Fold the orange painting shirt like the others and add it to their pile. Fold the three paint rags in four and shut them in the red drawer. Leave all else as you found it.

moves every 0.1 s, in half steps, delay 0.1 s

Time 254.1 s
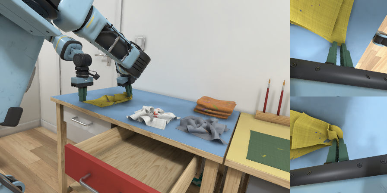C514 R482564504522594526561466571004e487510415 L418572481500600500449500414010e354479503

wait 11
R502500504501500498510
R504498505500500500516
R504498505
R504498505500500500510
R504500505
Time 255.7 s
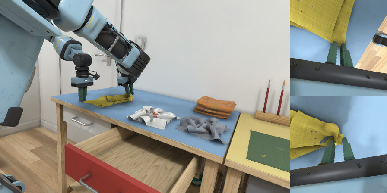C514 R483564504522594525561466572027e487509415 L418572481500600500449500414010e354479503

R502496504500500500505 L500500500500500500505
R499484502496498502500 L500494500
R497470498491496506505 L500486500500500500506
R495464497489496510500 L500482500
R494466491488496509500 L500482500500500500506
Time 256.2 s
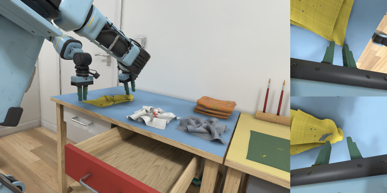C514 R483559505519596522561471574040e487507417 L418570481500600500449500414020e354478503

R478476470485492509500 L505478503
R464488447484488511500e520500482 L507476507500500500507
R460494435483488513500e525506475 L507476507
R457494433483488513500e519510477 L507478507500500500507
R454496434483488513500e514512478 L506478509
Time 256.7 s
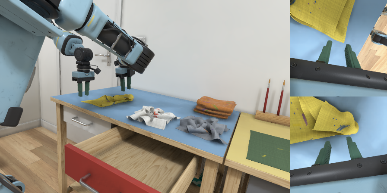C514 R475554493507599509556488582040e491505415 L419564482500600500449500414039e353475504

R454496434483490513500 L506478509
R451510427488494509500 L507486504
R445524422 L508494502
R443530420 L509496501
R446526427 L507496500
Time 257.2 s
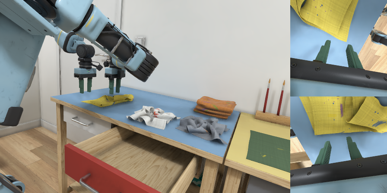C514 R461556474500600500551500586040e494511407 L421560484500600500449500414040e353473504

R467518454
R489508484 L502500501
hold
hold
R499514502500506500500 L506516494500500500497
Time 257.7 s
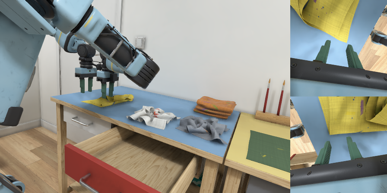C514 R455559466500600500551500586040e495516401 L422560484500600500449500414040e354473503

R495530504500510500503 L513530487503500499494
R495538504500512500500 L515536483e527516491
R497534505502514501500 L515532483504500498500
R496526502 L508526491
R497520501500502500500 L502518497
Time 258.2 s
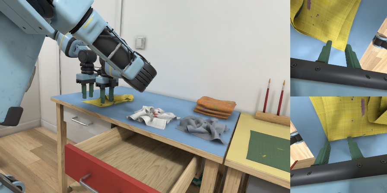C514 R455567467500600500559500580043e493520401 L426567480501600502449503414034e359476502

R499514502 L500514500
R500514500 L500514500
R500516500500500500497 L500514500
R500514500 L500512500
R500508500
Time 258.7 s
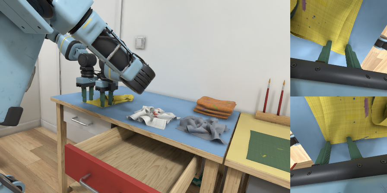C514 R454572467500600500560500580040e492521400 L426571480501600502449503414034e360479501

L500502500
hold
hold
R500504500500500500503
hold
hold
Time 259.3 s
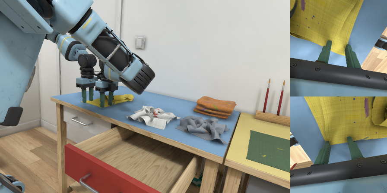C514 R454572467500600500559500580042e492522400 L426572480502600502449503414034e360480501

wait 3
L498502499500500500492
L498502496500500500490
L498502496500500500494
L498502496500500500491
L496502495500500500496
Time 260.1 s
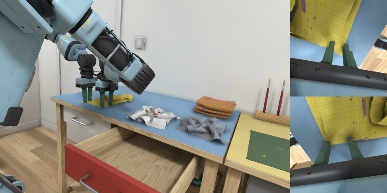C514 R454572467500600500559500580042e492522400 L425572480502600503449503414016e360480501

L496502495500498500497
L496502495
L496502495500500500494
L496502495
L498502496500500500497
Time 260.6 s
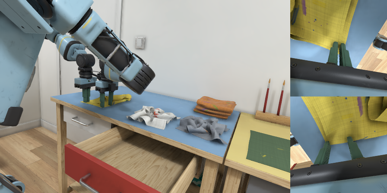C514 R454572467500600500559500580042e492522400 L424572478502600503449503414006e360480501

L498502496
L496502495500500500507
L498496496
R499504497 L500490500499500502504
L500486500
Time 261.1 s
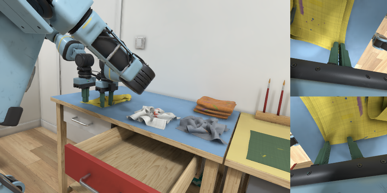C514 R454572467500600500559500580042e492522400 L424571477502600503449503414005e360479501

L502486501497500501512
L503490507497500501500
L505494510497500501511
L507496511e506492499
L509496512499500502512
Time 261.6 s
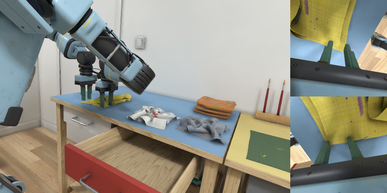C514 R454572467500600500560500580042e492522400 L424568479501600501449501414028e359478502

L509496512
L507498511
L505498508
hold
L500500500
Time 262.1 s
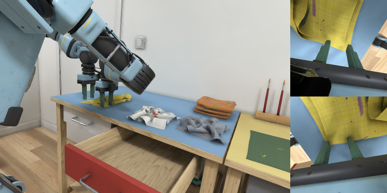C514 R454572467500600500560500580042e492522400 L426567481500600500449500414040e360477501

hold
L498502499500498500492
R501500498 L496504495501494498500
R501496498 L491508488504492498491
R500492500500500500497 L489510484504490498500
R500488500 L491510485504490498500
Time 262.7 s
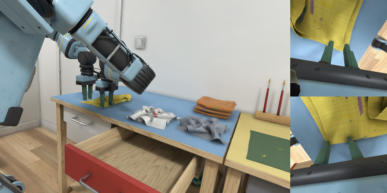C514 R455571467500600500559500580043e492522400 L425569479501600502453503412026e360477501

R500488500 L495512492503492499500
R500488500 L499512497
R500488500 L500510500
R500490500 L500508500
R500494500 L500506500
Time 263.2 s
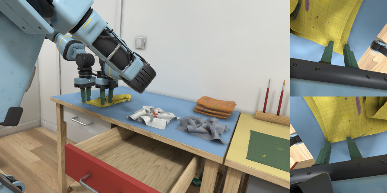C514 R454568467500600500559500580040e493521400 L424571478502600504457504410026e360479501

R500498500500500500503
hold
hold
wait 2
L498502499501500498493
L498502496501500498490
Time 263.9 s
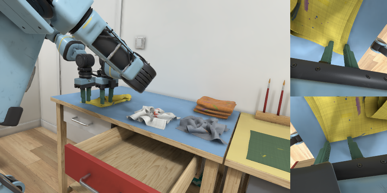C514 R454567467500600500559500580043e493520400 L424572478502600504457504410026e360479501

L496502495
L498502496502500501495
L498502496
L498502496503500499497
L496502495
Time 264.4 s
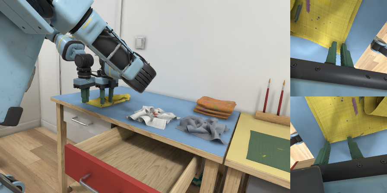C514 R454567467500600500559500580043e493520400 L424572477502600505457505410011e360479501

L496502495501500498497
L497502493
L498502496500500500507
L499496497499500502500
L500490500495500504504
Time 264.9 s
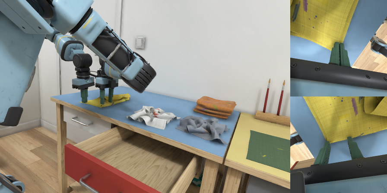C514 R454567467500600500559500580043e493520400 L423572476503600506457507410004e360479501

L500486500493500503500
L500486500493500503512
L503488507
L504492512497500501511
L504494512e499492502
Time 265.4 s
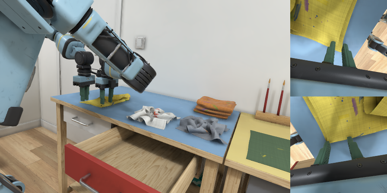C514 R454567467500600500559500580043e493520400 L423569476501600502457502410017e359478502

L506494513497500501511e502490501
L506494513
L506494513
L502496508
hold
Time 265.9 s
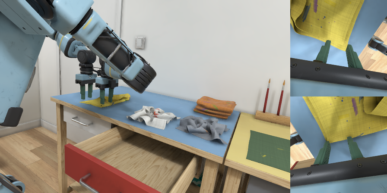C514 R454567467500600500559500580043e493521400 L424567480500600500457500410039e359476502

hold
R500500500
R500500500500498500500 L499500502
R499494502500486500500 L492496505500502500500
R499490502500472500497 L486490508
R499488502500466500500 L482486510500504500500
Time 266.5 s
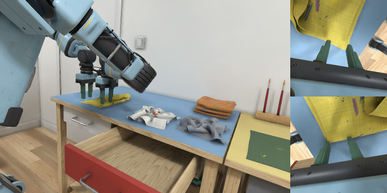C514 R454567467500600500556500583043e493520401 L424566480500600500456500410039e358476502

R499488502500464500500 L480486509500504500500
R499488502500464500500 L482486510500504500500
R500488500500466500500 L482488510500504500500
R499488502500466500500e509480508 L480488509500504500500
R499488502500464500497 L479486511500504500500
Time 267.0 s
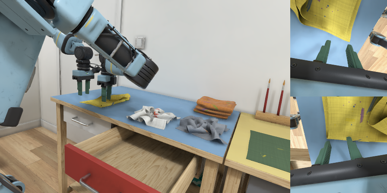C514 R454564467500600500526500597040e495517402 L419563483501600500453500412039e352473504

R499488502500464500500 L481486512
R499488502500466500500 L482488510500504500500
R499488502500466500500 L483488508
R499488502500466500500 L482488510499504502500
R495492504500466500500 L482490510
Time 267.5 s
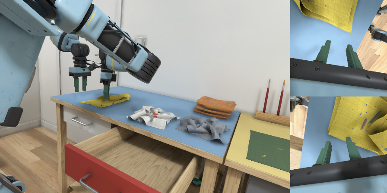C514 R454560468500600500492500600037e496512404 L413559486501600500450500413039e346471505

R491498504500466500500 L482494510
R490500505500466500500 L482496510
R490498505500466500500 L482496510e483488501
R490498505500466500500 L482496510
R489498507500466500500 L483496508
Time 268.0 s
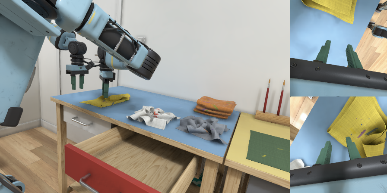C514 R452559469500600500461500592037e496509407 L408557489500600500449500414039e341469506

R489500507500466500500 L483498508
R490498508500466500500 L482494510
R490498505500466500500 L482494510
R490498505500466500500 L482496510
R490500505500466500500 L483496508
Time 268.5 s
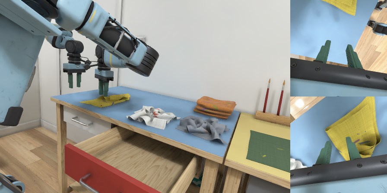C514 R449559471500600500433500574037e495507409 L404556491500600500449500414039e335468506

R491498506500466500500 L483496508
R491498506500466500500 L482496510
R490498505500466500500 L482496510
R488500504500466500500 L482496510
R489500507500466500500 L483496508
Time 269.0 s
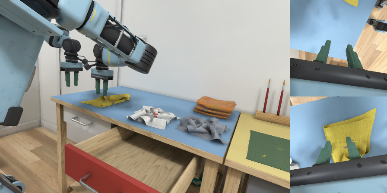C514 R446558472500600500413500549037e493505412 L399555494500600500449500414039e330467506

R488500509500466500500 L486498508
R485504509500466500500 L489500507
R485506509500466500500 L489500507
R485506509500464500500 L489500507
R485504509502464501500 L490500505
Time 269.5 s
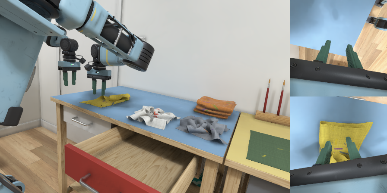C514 R442559475500600499402500518037e491504415 L395554496500600499449500414039e325467506

R485506509502464501500 L490500505
R485506509500464500500 L490500508e491492499
R485504509500466500500 L490500508
R485504509500466500500 L490500505
R483506508500464500500 L488500504
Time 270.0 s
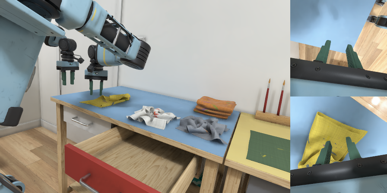C514 R438560477500600500401500484037e488503419 L392554498500600500449500414039e323466506

R483506508500464500500 L490500505
R485506509500464500500 L490500505
R485506509500464500500 L489500507
R487504510500468500500 L490500508
R491502506500480500500 L495500504
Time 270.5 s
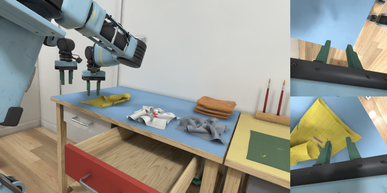C514 R434562480500600500413500451037e484502422 L389554499500600499449500414039e319466506

hold
hold
hold
hold
R496520502
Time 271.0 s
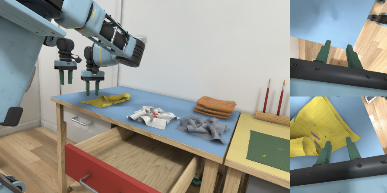C514 R433562480500600500418500443037e483502423 L389554500500600500449500414039e319466506

R495538504
R498538503
R499524502
R498520499
R500518500
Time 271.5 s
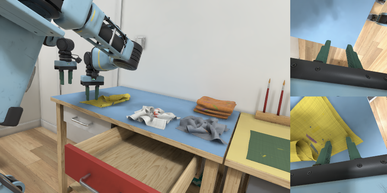C514 R432569481500600499417500444037e481505423 L389554500500600499449500414039e319466506

hold
R500502500500500500497
R500502500500500500509
hold
hold
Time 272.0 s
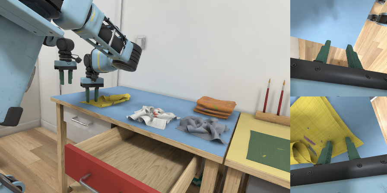C514 R432572481500600500418500443034e480506423 L389554500500600500449500414039e319466506

hold
hold
R500502500500500500494
hold
R498502499
hold
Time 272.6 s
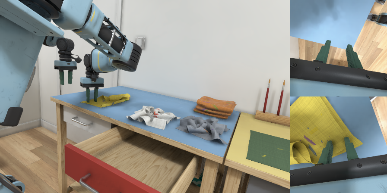C514 R432572481500600500418500443030e480506423 L389554500500600500449500414039e319466506

R500502500500500500496
R498502499
hold
hold
R500502500500500500495
hold
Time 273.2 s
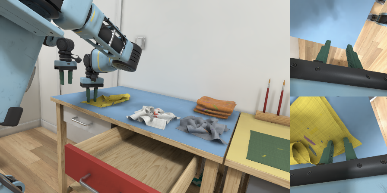C514 R432572481500600500418500443026e480506423 L389554500500600500449500414039e319466506

R499502497500500500496
hold
R498502499
R498502499500500500495
hold
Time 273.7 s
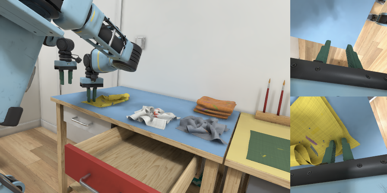C514 R431572481500600500418500443017e480506422 L389554500500600500449500414039e319466506

R500502500501500498494
R498502499501500498494
R497504498500500500495
hold
hold
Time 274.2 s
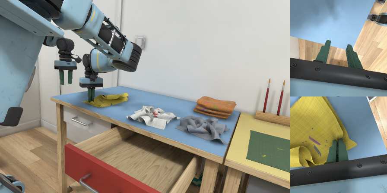C514 R431572480500600500417500444002e480506422 L389554500500600500449500414039e319466506

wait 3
R499496497
R501490498
R503484499
R502482497500502500500e508484502
R508478495500512500500
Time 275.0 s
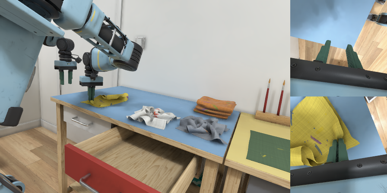C514 R431569480500600500417500444002e481505422 L389554500500600499449500414039e319466506

R510472495500524500500
R512472491500530500500
R514472492500530500500
R514472492498530499500
R511474493498530499500
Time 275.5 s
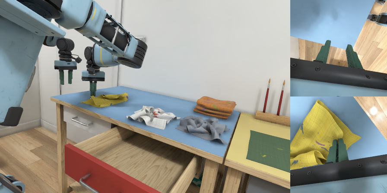C514 R434562478500600500407500464002e485502421 L389554500500600499449500414039e319466506

R507484497500518500500
R503494499
hold
hold
hold
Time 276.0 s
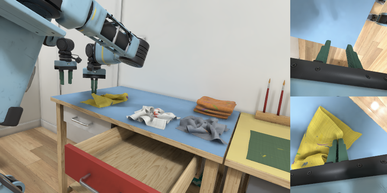C514 R436559477500600500403500475002e487501420 L389554500500600499449500414039e319466506

hold
R509492494500516500500 L501502498
R518486490500532500500 L504502498
R522482488500538500500 L505500496
R521482485499536502500 L507500497
R523482486500536500500 L505502496
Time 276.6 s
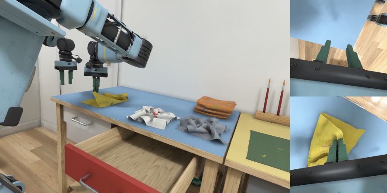C514 R439556475500600500400500497002e489501418 L389554499500600500449500414039e320466506

R522484488498538499500 L505502496
R520482487498538499500 L504500498
R520482487500536500500 L506500499
R522482488500536500500 L507502497
R522484488500536500500 L508502495
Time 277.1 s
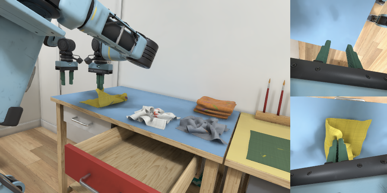C514 R445551471500600500405500531002e494501414 L391555498500600499449500414039e321466506

R520490487500534500500 L514502492
R519496488500534500500 L522504488
R519500488500534500500 L524506484
R519498488500534500500 L526506485
R519498488500534500500 L526506485
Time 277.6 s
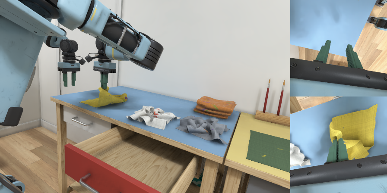C514 R451549468500600500420500561002e498502409 L396556495500600499449500414039e326467506

R521498489500534500500 L524506484e531498500
R519498488500534500500 L524506484
R519498488500534500500 L526504485
R519500488500534500500 L526506485
R518498490500532500500 L526506485
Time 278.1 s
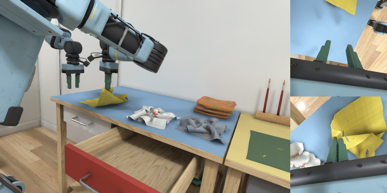C514 R456548465500600500444500583002e501503404 L403557491500600499449500414039e334468506

R518502490499534502500 L529508480
R516506493499538502500e509502489 L533510480
R514508492498538499500 L536510480
R514508492498536499500 L534508479
R513508494500538500500 L534508479e540502492
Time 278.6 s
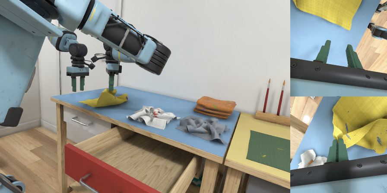C514 R460549463500600500475500597002e504504401 L411560486500600499449499414039e343471506

R513508494500538500500 L534510479
R514508492500538500500 L536510480
R513508494500534500500 L531510479
R508504498501522498500 L520506487
R501502498 L508502495
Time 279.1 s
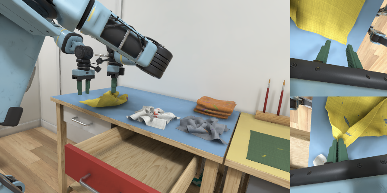C514 R464551461500600500508500600002e505507397 L420562480500600499449499414039e354473503

hold
hold
hold
hold
L499520502500516500500
L499538502500528500500
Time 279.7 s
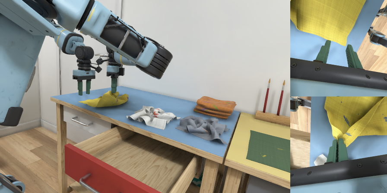C514 R464551461500600500510500600002e505507397 L421562480500600500449500414039e355473503

L500538500500520500500
L500528500
L500522500
L500520500
hold
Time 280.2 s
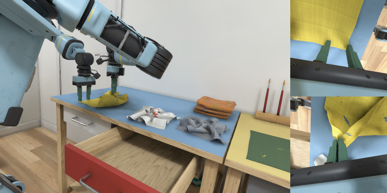C514 R464551461500600500510500600002e505507397 L421571481500600500438500422039e356479503

L500504500
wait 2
L500504500500500500492
L501504503500500500490
hold
L502504504
R502500501
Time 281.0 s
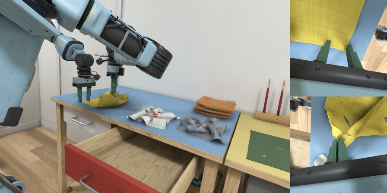C514 R464551461500600500510500600002e505507397 L421572481500600500438500422039e356480502

L502504504500500500490
L501504503500500500490
L501504503500500500490
L502504501500500500490
L502504501500500500492
